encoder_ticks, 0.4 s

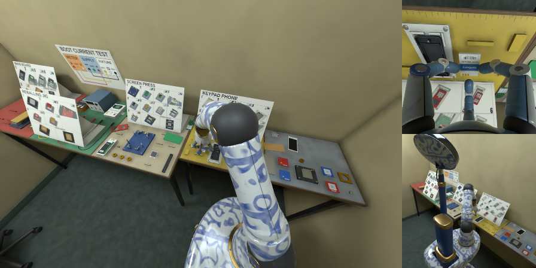R joints -47 35 -13 105 3 32 -27, 471 280 52, 17 1 -98, 46 88 9, 34, tips 0 -26 133, 23 15 132, -19 11 131. Torso joints 528. Base. Camera 14 172 726, 62 17 -77, 27 -96 0
1515,2451,1906,3238,2082,2417,1736,34,0,-26,133,23,15,132,-19,11,131,528,0,0,2048

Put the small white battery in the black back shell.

1585,2413,1895,3343,2075,2337,1697,18,0,-21,131,19,10,130,-17,10,130,528,0,0,2048
